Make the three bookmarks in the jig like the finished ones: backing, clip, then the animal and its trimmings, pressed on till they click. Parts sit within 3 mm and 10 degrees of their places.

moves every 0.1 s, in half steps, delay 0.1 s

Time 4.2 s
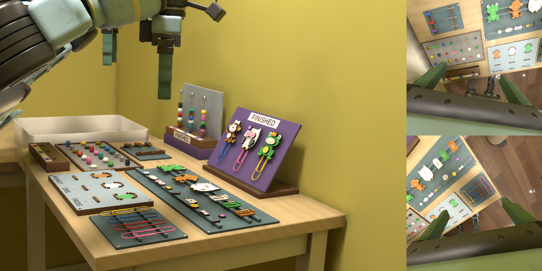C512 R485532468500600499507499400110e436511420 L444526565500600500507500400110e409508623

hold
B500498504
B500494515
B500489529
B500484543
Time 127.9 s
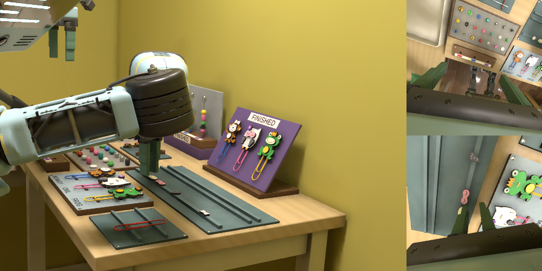C512 R475584524500600500441500419023e485531447 L410526581500600500557500418110e350508614

R518504501500536500500
R518506501500536500500
R516506501500536500500
R512506500500532500500
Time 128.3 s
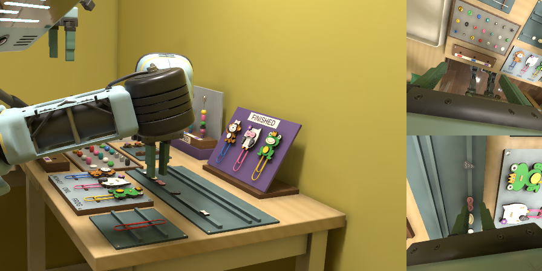C512 R479585524500600500421500438023e485531446 L410526581499600500557500418110e350508614

R508508501500526500500
R504506499500516500500
hold
hold
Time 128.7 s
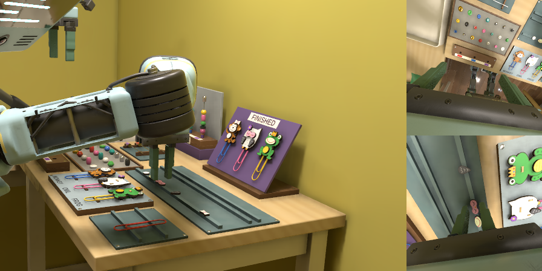C512 R481587524500600500412500452023e485531446 L410526581499600500557500418110e350508614

R500500500500500500500
hold
R500504500
R500512502
R500516502
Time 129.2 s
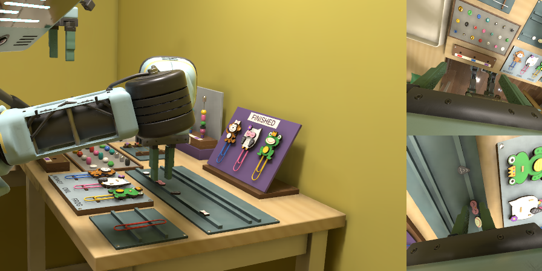C512 R481588524500600500412500452023e485532446 L410526581500600500557500418110e350508614

R498512500
R498506500
R500502500
hold
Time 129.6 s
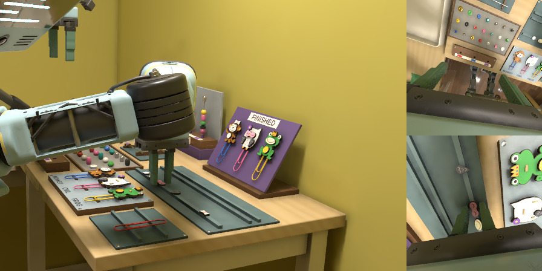C512 R481589524500600500412500452023e485533447 L410526581500600500557500418110e350508614

hold
R500500500500500500488
hold
hold
hold
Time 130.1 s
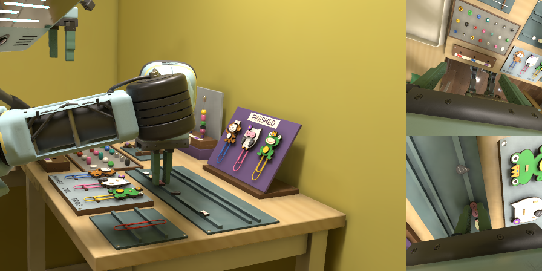C512 R481589524500600500412500452014e485533447 L410526581499600500557500418110e350508614

R500494500
R500484500500500500496
R491478497
R477478494e495480493
R455480487
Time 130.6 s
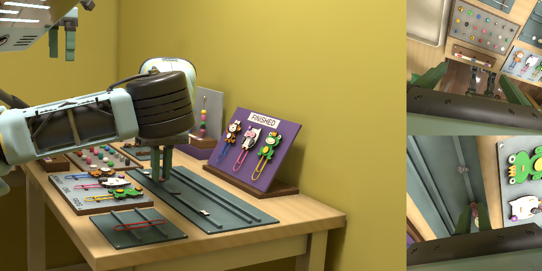C512 R479585523500600500412500452014e485530446 L410526581499600500557500418110e350508614

R428484479
R417490477
R426496480500502502500
R445502485
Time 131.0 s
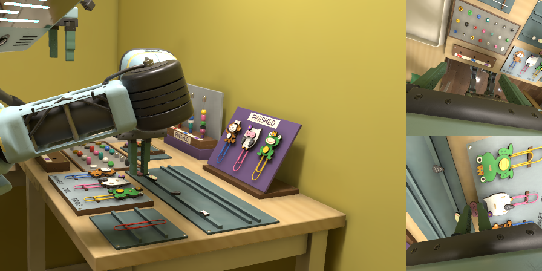C512 R463583519500600500412500453014e484527444 L410526581500600500557500418110e350508614

R464510490e498494500
R481512495500500500500
R491506497
hold
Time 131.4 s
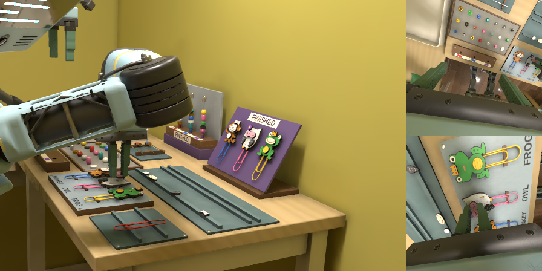C512 R457585517500600500412500453014e484527445 L410526581499600500557500418110e350508614

hold
hold
R502504500500498500500
R502508500500496500500
R500510500
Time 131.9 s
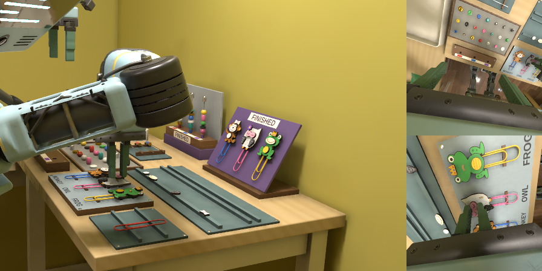C512 R458585517500600500412500452014e484527445 L410526581500600500557500418110e350508614

R500508500500498500500
hold
R500502500
hold
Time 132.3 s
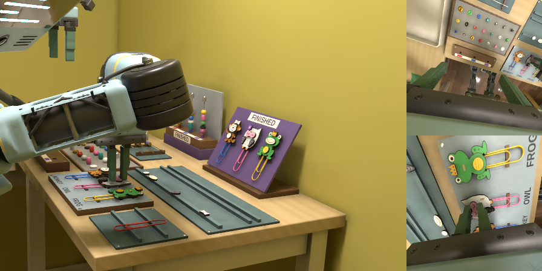C512 R458587517500600500413500451014e484528445 L410526581500600500557500418110e350508614

hold
R500500500500500500510
R500500500500500500507
hold
hold
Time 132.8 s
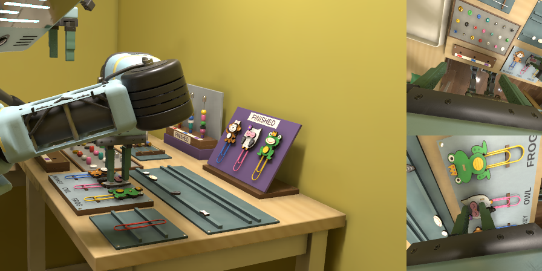C512 R458587517500600500413500451021e484528445 L410526581499600500557500418110e350508614

hold
R500494500
R500488500
R504488499500490500500
R510492498500480500500
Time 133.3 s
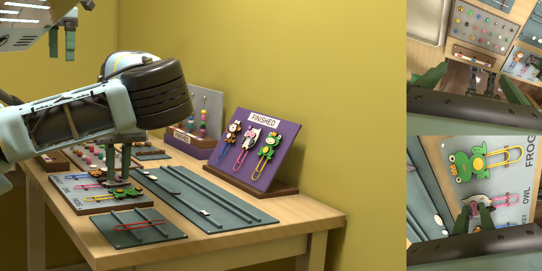C512 R458585517500600500413500450021e484527444 L410526581499600500557500418110e350508614

R519494495500472500500
R527496492500466500500
R529496491500464500500
R529498491500462500500e500504488
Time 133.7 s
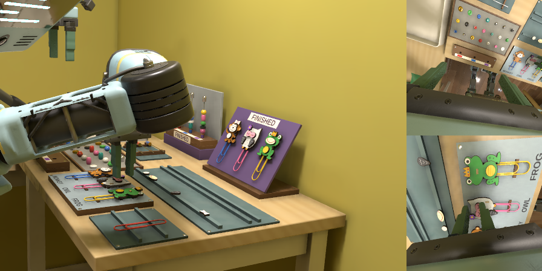C512 R462584516500600500427500432021e485530441 L410526581500600500557500418110e350508614

R529498491500462498500
R529498491500464498500
R529498491500464500500
R529500491500462500500
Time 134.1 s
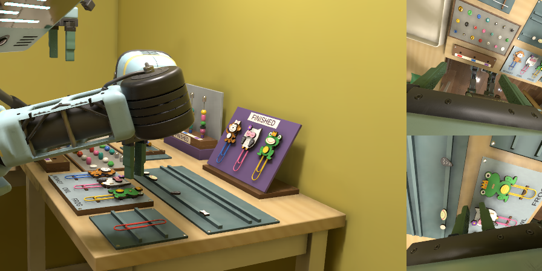C512 R468583514500600500448500414021e485531438 L410526581500600500557500418110e350508614

R529502493500462500500
R529500493500464500500
R529500491500464498500
R529502491500462498500
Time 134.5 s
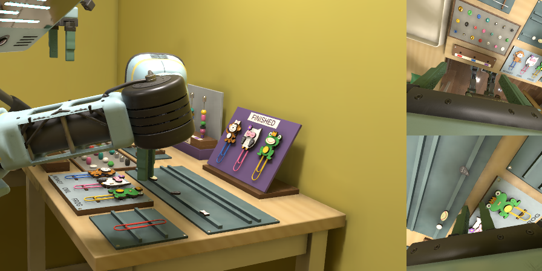C512 R475583512500600500474500403021e485534435 L410526581500600500557500418110e350508614

R529504491500462500500e500506490
R529504491500464500500e500504488
R529504491500464500500e500506490
R529504491500464500500
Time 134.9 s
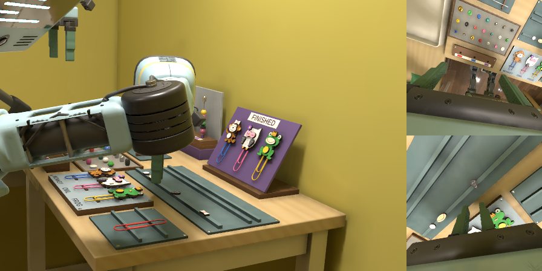C512 R481584510500600500502500400021e486535433 L410526581500600500557500418110e350508614

R529506491500462498500
R527506494500462498500
R525506494500464500500
R521506494500464500500
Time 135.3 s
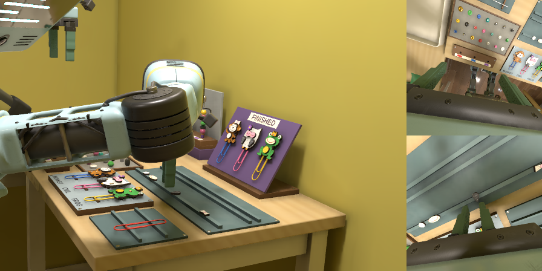C512 R487585509500600500530500405021e486538431 L410526581499600500557500418110e350508614

R513506496500470500500
R508506499500480500500
R504504499500490498500
hold
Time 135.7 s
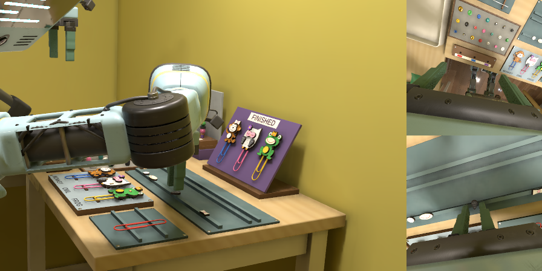C512 R490587508500600500548500412021e486539431 L410526581500600500557500418110e350508614

hold
R500508498
R500516498
R500516500
